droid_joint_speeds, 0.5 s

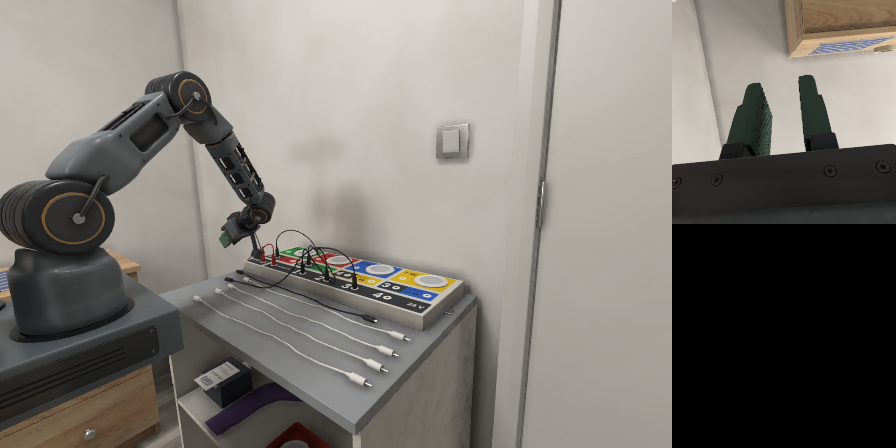R joints -13 42 103 70 60 38, 480 251 921, -14 81 -58, -98 -20 -5, 26. Torso joints 512. Base. Camera -15 -639 1140, 74 65 -18, 66 -75 -3

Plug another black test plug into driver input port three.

[-0.02, 0.42, -0.14, 0.21, -0.08, -0.25, 0.73, 0.000, 0.000, 0.000, 0.000]
